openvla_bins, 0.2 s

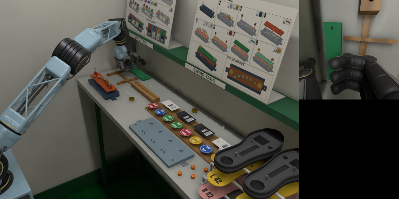R -124 -165 1769, 17 79 58, -82 44 -36, 60, tips 0 -108 166, 30 -25 119, 0 -25 119, -30 -25 119. Base. Camera 783, -1 -86 -51

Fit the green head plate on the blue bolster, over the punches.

128 128 129 127 127 128 100 128 128 128 128 128 128 128 128 128 128 128 128 128 128 128
